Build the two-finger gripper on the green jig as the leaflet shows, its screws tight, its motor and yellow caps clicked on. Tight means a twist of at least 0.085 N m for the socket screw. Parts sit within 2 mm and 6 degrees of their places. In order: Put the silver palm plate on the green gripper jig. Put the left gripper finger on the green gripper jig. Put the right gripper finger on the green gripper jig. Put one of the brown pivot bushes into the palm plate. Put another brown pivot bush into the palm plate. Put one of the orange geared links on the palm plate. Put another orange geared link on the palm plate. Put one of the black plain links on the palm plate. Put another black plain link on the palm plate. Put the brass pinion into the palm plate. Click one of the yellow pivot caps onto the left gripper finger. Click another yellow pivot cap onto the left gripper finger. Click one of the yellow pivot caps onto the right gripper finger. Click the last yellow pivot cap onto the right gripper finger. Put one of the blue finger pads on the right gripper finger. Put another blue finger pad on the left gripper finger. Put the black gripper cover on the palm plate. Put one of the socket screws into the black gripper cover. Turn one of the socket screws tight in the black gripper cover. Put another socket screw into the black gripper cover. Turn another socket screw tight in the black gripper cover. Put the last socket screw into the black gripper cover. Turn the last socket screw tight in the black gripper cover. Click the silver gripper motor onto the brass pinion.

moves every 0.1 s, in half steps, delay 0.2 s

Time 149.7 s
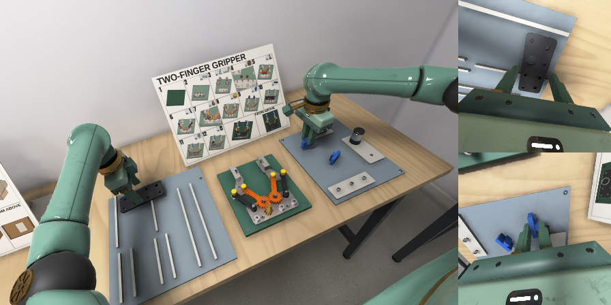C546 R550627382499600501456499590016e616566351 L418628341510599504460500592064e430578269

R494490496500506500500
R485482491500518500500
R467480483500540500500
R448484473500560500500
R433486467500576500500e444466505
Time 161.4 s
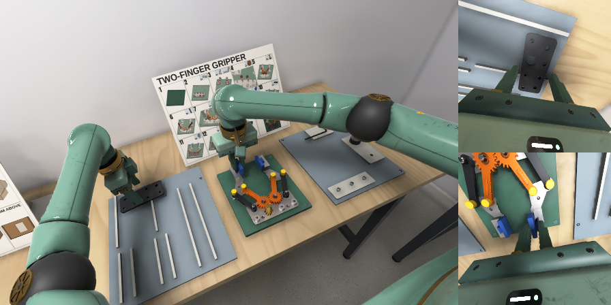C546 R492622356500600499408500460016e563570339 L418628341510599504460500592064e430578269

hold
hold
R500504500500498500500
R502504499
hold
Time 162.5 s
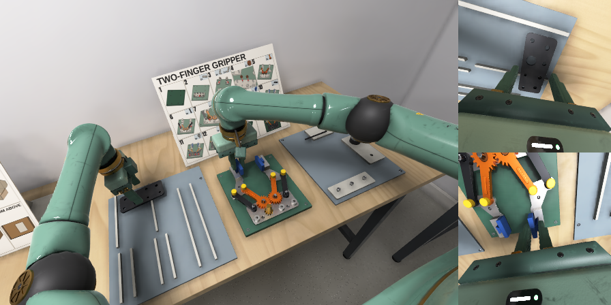C546 R492622356500600500409500460016e563571339 L418628341510599504460500592064e430578269

R497504499500502500500
R500504500
hold
R503504501
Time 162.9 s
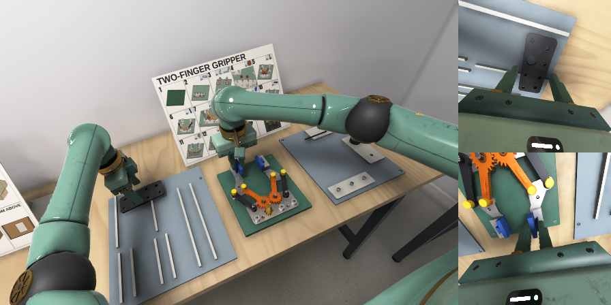C546 R492622356500600500408500461016e562571339 L418628341510599504460500592064e430578269

hold
R504504498
R502502499499498498500
R501502497
hold
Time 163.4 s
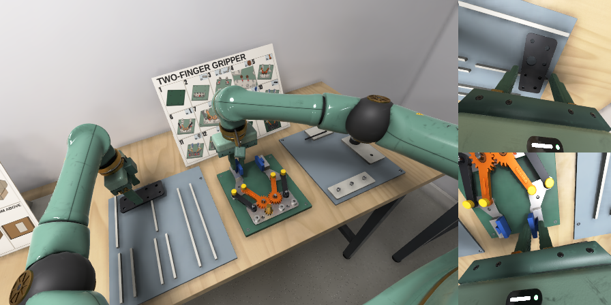C546 R492622356499600499408499461016e563571339 L418628341510599504460500592064e430578269

hold
R501500497
R501498497
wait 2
R500494500
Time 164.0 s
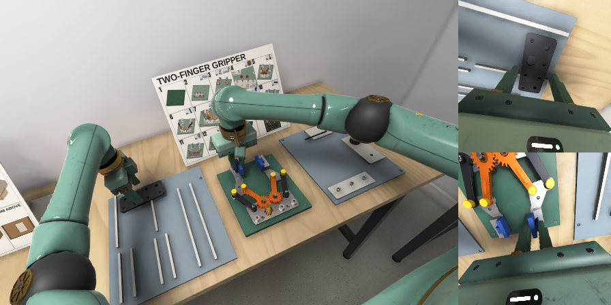C546 R492622356500600499408500460016e562571339 L418628341510599504460500592064e430578269

R500492500
hold
hold
R502498499
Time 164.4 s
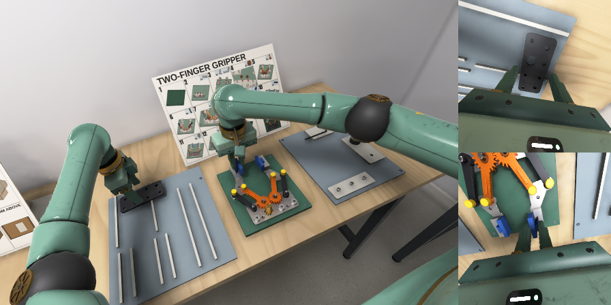C546 R492622356500600499408500460016e562570339 L418628341510599504460500592064e430578269

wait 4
R499506498
R499512498
R501508497
hold
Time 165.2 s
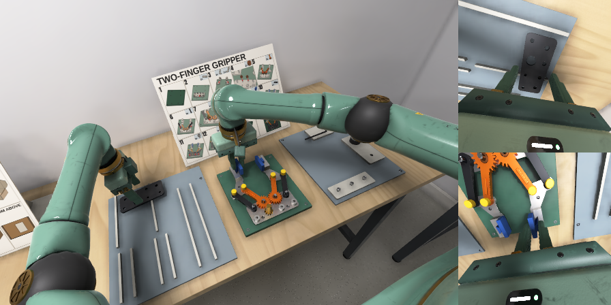C546 R492622356500600499408500460016e562570339 L418628341510599504460500592064e430578269

hold
hold
R499508498
R499514498
R502518499
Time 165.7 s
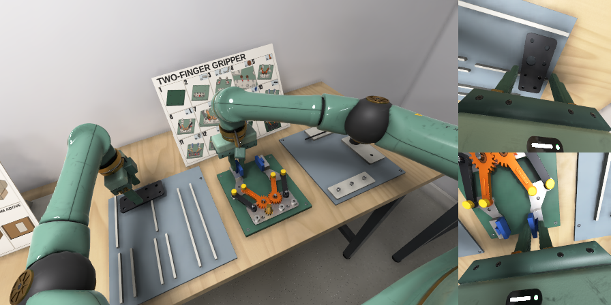C546 R492623356500600499408500460016e562571339 L418628341510599504460500592064e430578269

R502516499
R500510500
hold
hold
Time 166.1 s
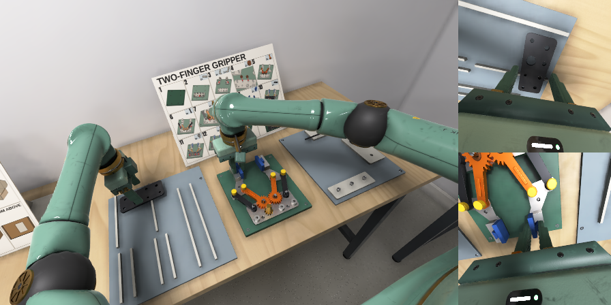C546 R492627356500600499408500460016e562573339 L418628341510599504460500592064e430578269

hold
R502500499
R502500499500500500515
R502500499500500500507
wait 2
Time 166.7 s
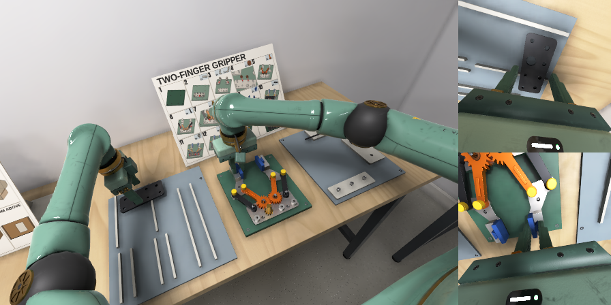C546 R492627356500600499408500460016e562573339 L418628341510599504460500592064e430578269

R499494498
R499480498
R502462499
R514448498
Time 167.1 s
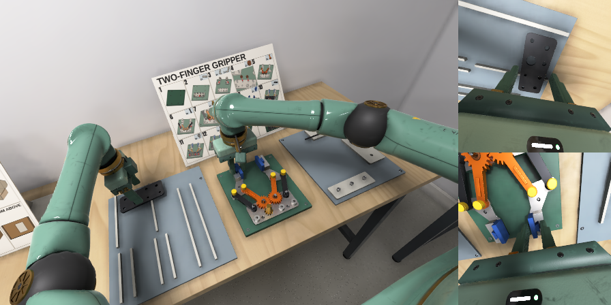C546 R492627356500600499408500460023e562573339 L418628341510599504460500592064e430578269

R533446495500500500497
R564462493498500501507e572478540
R597484489
R616502488
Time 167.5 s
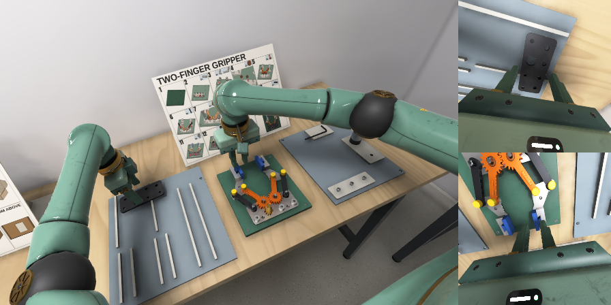C546 R495617355500600500408500460021e566569342 L418628341511599504460500592064e430578269

R622514487
R624520486
R626520486
R625520484
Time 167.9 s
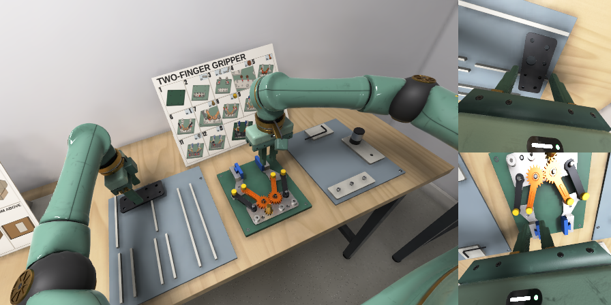C546 R517617353499600499408499460020e590568350 L418628341511599504460500592064e430578269

R625520484
R622518487
R622518487498502496500
R626520486
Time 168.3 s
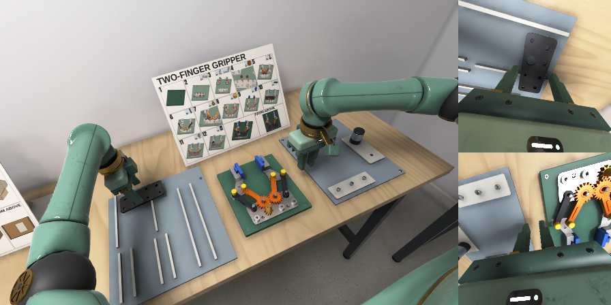C546 R543621350499600499408499460020e617571350 L418628341511599504460500592064e430578269

R620520486499500498500
R607518487
R588518488
R555518493
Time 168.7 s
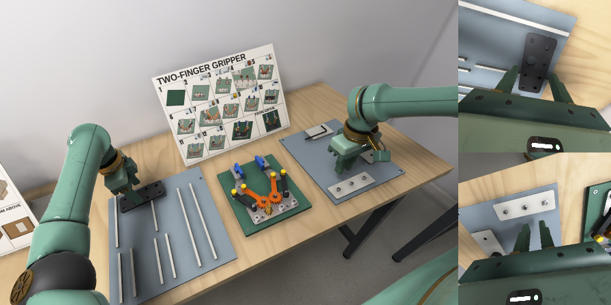C546 R569625348500600499408499461020e641572341 L418628341511599504460500592064e430578269

R529518497
R511512500
hold
hold
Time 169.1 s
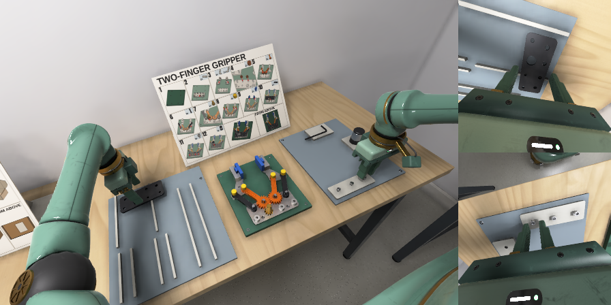C546 R582628347500600499408500460020e653572333 L418628341510599504460500592064e430578269

hold
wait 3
L502512499
L502524499
L502526499
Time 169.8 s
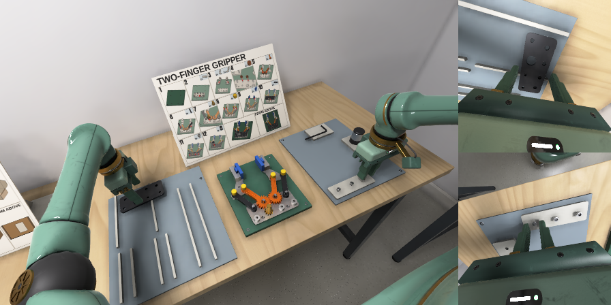C546 R582629347500600499408500460020e653572333 L418628341510599504460500592064e430578269

L502520499
L502510499
hold
hold
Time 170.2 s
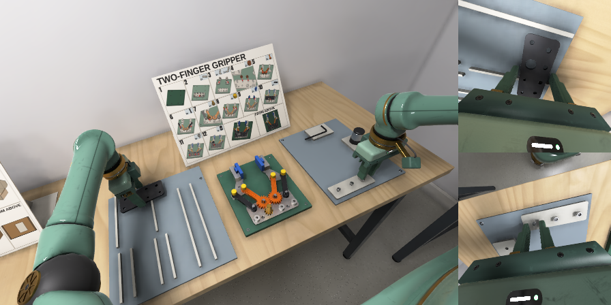C546 R582629347500600499408500460020e653572333 L419633341511599504460500592064e431581269

L500500500498500501460
L500500500498500501460
L502500499500500500460
L502500499500500500490
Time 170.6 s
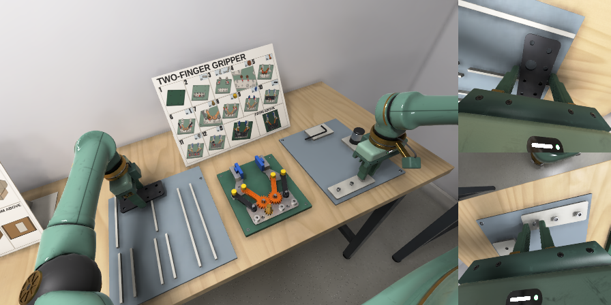C546 R582629347500600499408500460020e653572333 L418633342510599504460501592057e431581270

L502498499500500500490
L502490499500500500490
L499482498
L499478498
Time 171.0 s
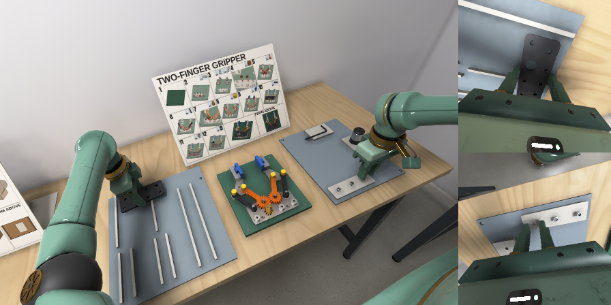C546 R582629347500600499408500460020e653572333 L419633342510599504460501592057e431581270

L499480498
L500488500
hold
hold
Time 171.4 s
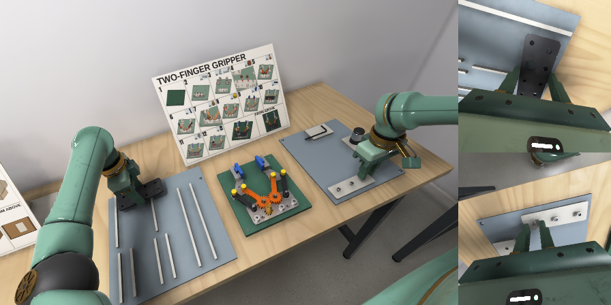C546 R582629347500600499408500460020e653572333 L419630341510599504460501592057e431579269

hold
L509488496
L522482495
L548484491
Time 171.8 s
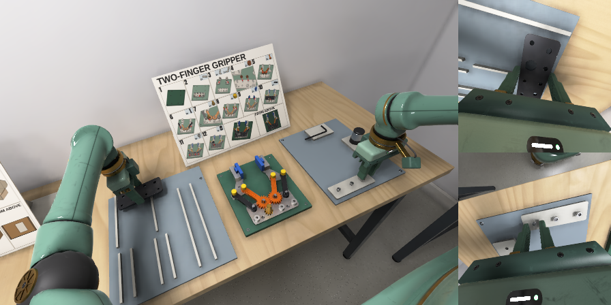C546 R582629347500600499408500460020e653572333 L419629342510599504460501592057e431579270

L577490488499500503500
L602492485
L614492482498502501500
L620490482496502502500
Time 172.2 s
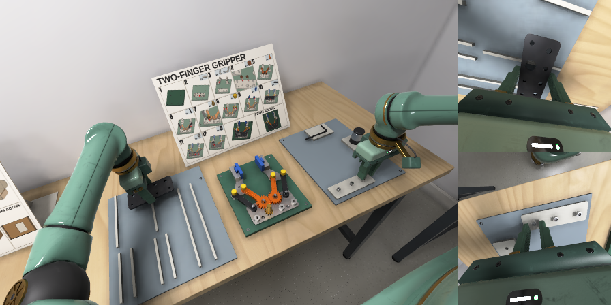C546 R582629347500600499408500460020e653572333 L431626340508600504460500592057e429579266

L620490482
L620490482499500503500
L618490482499500503500
L620490482
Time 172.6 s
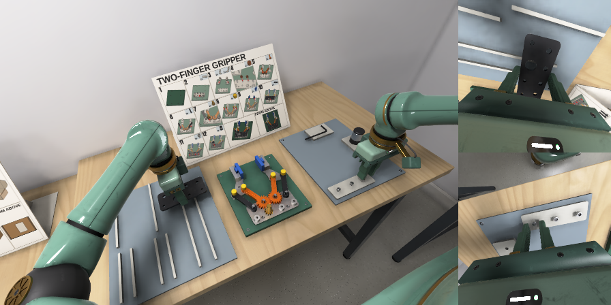C546 R582629347500600498408500460020e653572333 L456625336506600503461500592057e429579266

L620490482496500502500
L620490482497500503500
L620490482499502503500
L618490482499502503500e552490554
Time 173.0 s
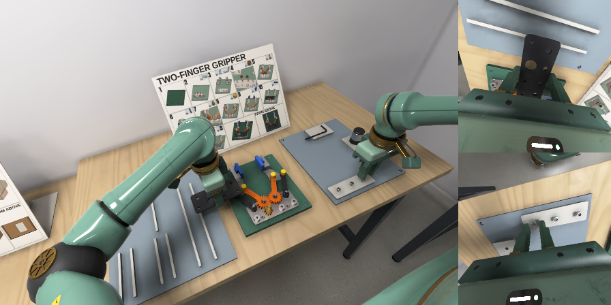C546 R582629347500600499408500460020e653572333 L481623332504600501460500592057e433577274

L614490482
L602492485499500503500
L579494487
L551502492
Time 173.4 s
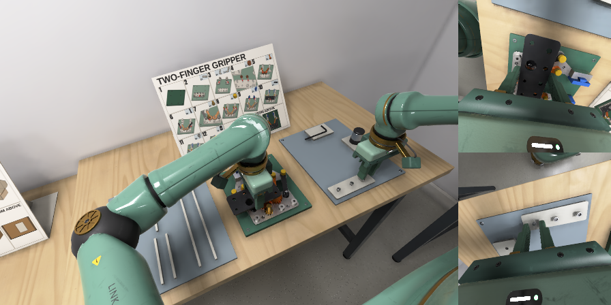C546 R582629347500600499408500460020e653572333 L505621328502600500461500592057e444574285

L526510496
L512508497
hold
hold
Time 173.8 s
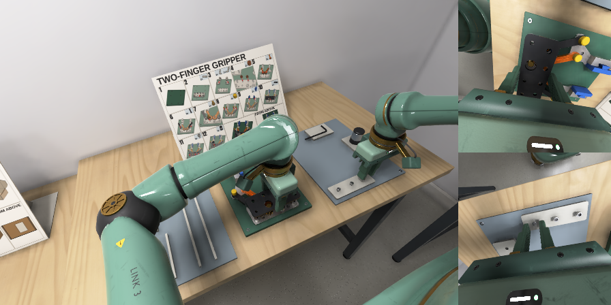C546 R582629347500600499408500460020e653572333 L515622327501600500461500592057e452573291

hold
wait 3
L498504501
L496508502499502503500
L498512501
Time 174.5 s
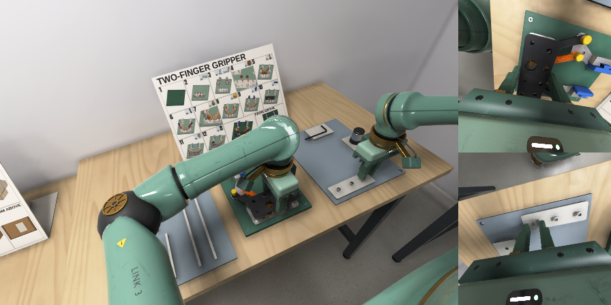C546 R582629347500600499408500460020e653572333 L515622327501600500461500592057e452573291

L500512500
L499508498
L499504498
hold
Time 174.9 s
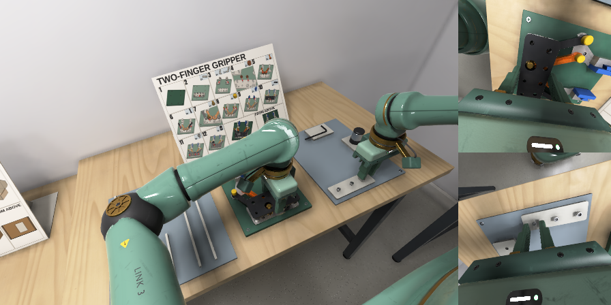C546 R582629347500600499408500460020e653572333 L515625327500600500462500592057e453575291

hold
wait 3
L502504499500498500500
L504508498
hold
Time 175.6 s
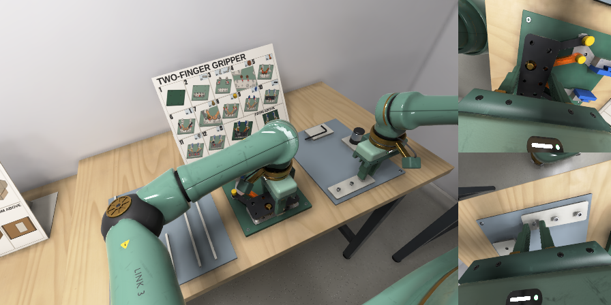C546 R582629347500600499408500460020e653572333 L515625327500600500462500592057e452575291

hold
L499500498
hold
hold
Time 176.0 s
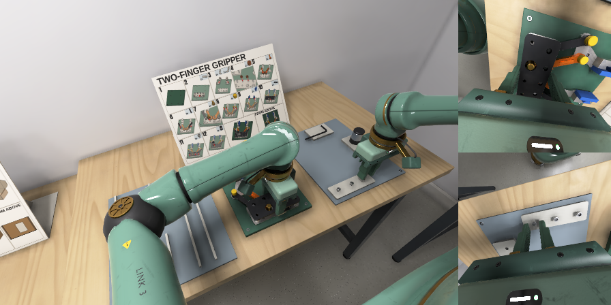C546 R582629347500600499408500460020e653572333 L515627327500600500461500592057e453576291

L500506500
L500512500
hold
L501502497
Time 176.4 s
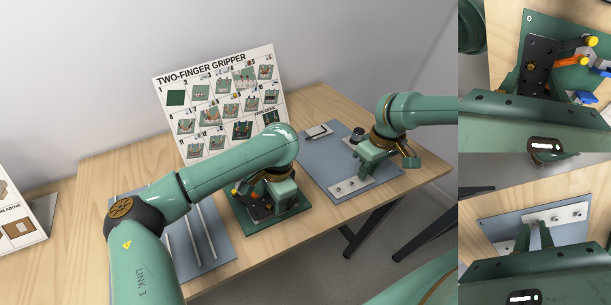C546 R582629347500600499408500460020e653572333 L515627327500600500461500592057e453577291

hold
hold
L500498500
L500498500500500500514
L500498500500500500507
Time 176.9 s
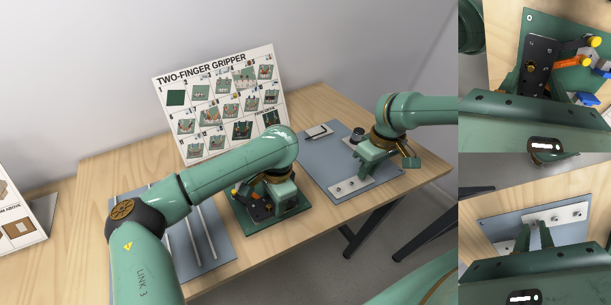C546 R582629347500600499408500460020e653572333 L515628327500600500461501592057e453577291

hold
hold
L499496498
L499480498
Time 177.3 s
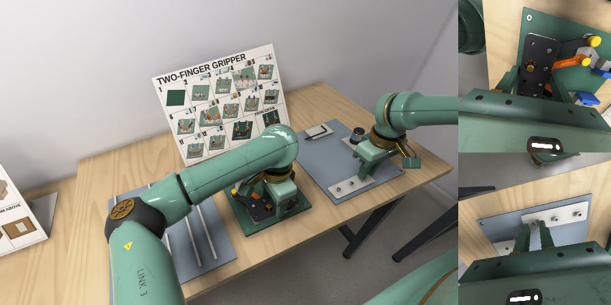C546 R582629347500600499408500460020e653572333 L515628327500600499461501592064e453577291

L494464496e494480500
L468458485
L437460474
L411470461
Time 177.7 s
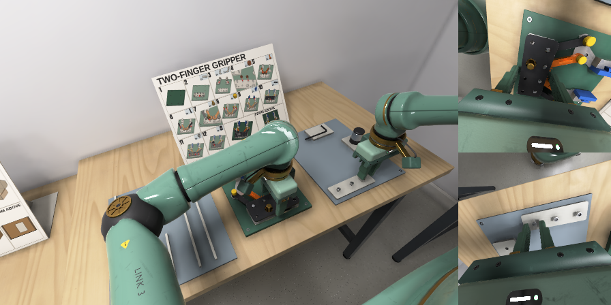C546 R582629347500600499408500460020e653572333 L515624327500600500461501592064e452575291

L392478453e416490426
L385484450e415496412
L382486449e422494402
L382486449e433492398
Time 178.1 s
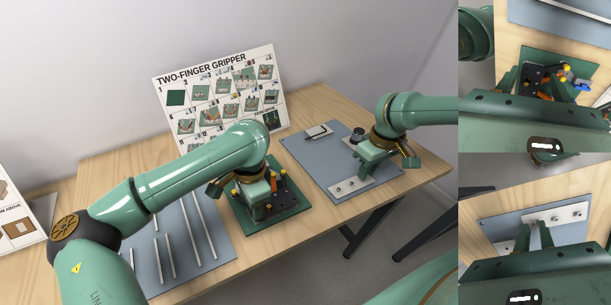C546 R582629347500600498408500460020e653572333 L497618320500600500461500592064e437571280

L387484449e442492394
L397486453e454494402
L413490462
L440494475
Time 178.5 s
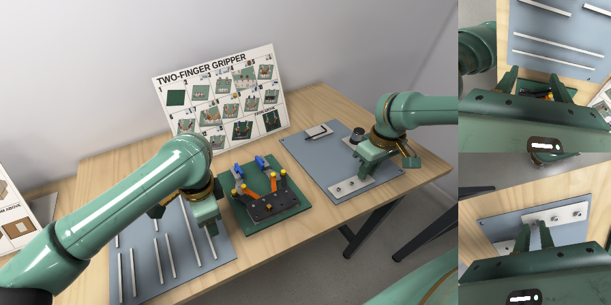C546 R582629347500600499408500460020e653572333 L473615309501600500461500592064e422569258

L464494485
L484498492
L494500496
hold
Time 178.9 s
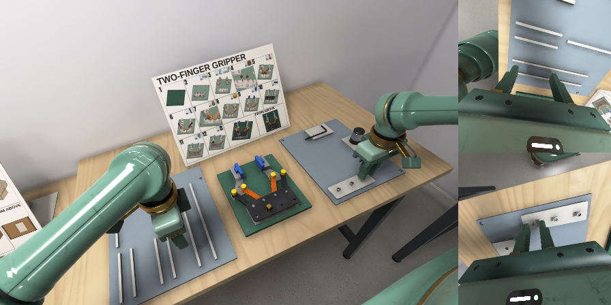C546 R582629347500600499408500460020e653572333 L459613304500600500461500592064e417568245

hold
R501510497
R501520497 L500498500
R501516497
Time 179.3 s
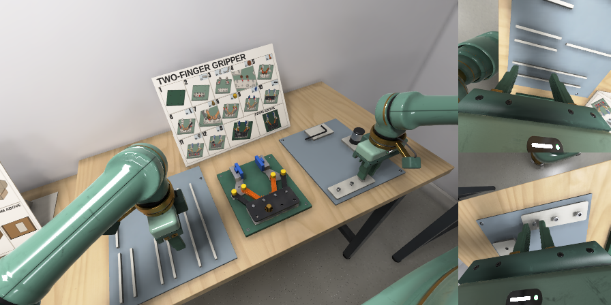C546 R582629347500600499408500460020e653572333 L458613303500600500461500592064e417568245

hold
hold
R502498499503502501480
hold
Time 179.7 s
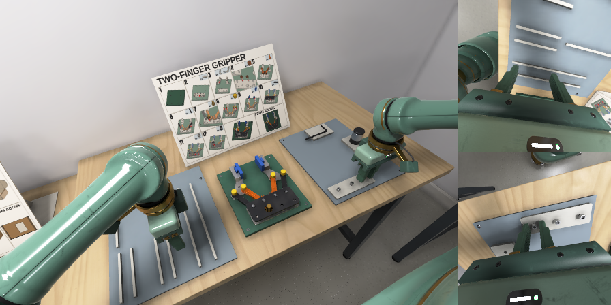C546 R582632346500600498408500461020e653574333 L458613303500600500461500592064e417568245

R500500500500500500500
hold
R500496500
R500488500
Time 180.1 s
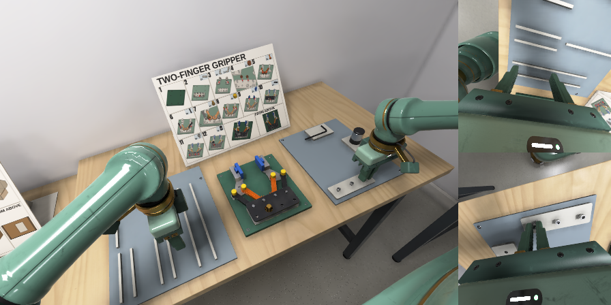C546 R582632346500600499408500461008e654573333 L458613303500600500461500592064e417568245

R501478497
R501476497
R500480500
R500488500
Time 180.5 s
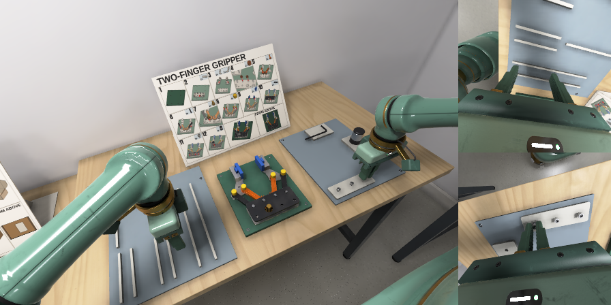C546 R582630346500600499408500461008e654573333 L458613303500600500461500592064e417568245

hold
hold
hold
R494490496500494500500
R484482493500484500500
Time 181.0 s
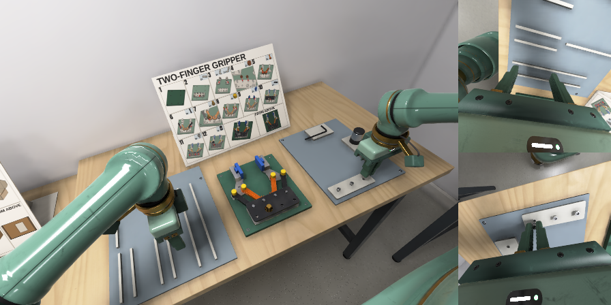C546 R582627346500600499408500461008e654571333 L458613303500600500461500592064e417568245

R462484487500462500500
R442490480500440500500
R425492474500424500500
R417490471500414500500
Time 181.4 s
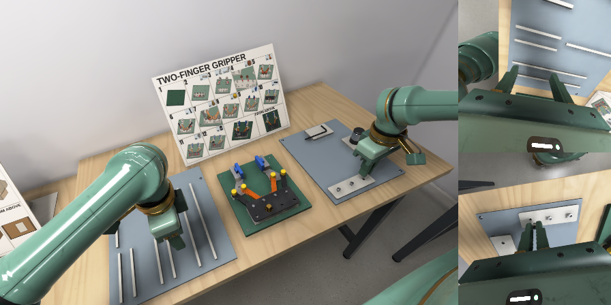C546 R578625345500600499414500449008e650571336 L458613303500600500461500592064e417568245

R413490471500410500500
R412490469500410500500
R414490470499410503500
R414490470499410503500
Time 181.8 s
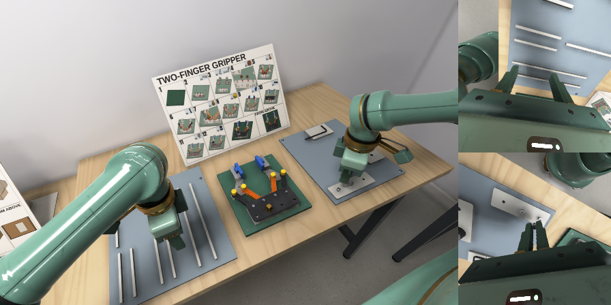C546 R561623339501600499460500408008e633575345 L458613303500600500461500592064e417568245

R414490470501412502500
R416490469500412500500e402524503
R425496474500422500500
R440504479501438502500
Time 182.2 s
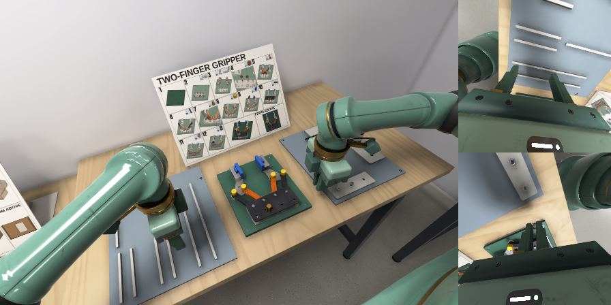C546 R543621333501600500526500403008e612578349 L458613303500600500461500592064e417568245

R464512486501462502500
R487518494501484502500
R497514499500494500500
hold
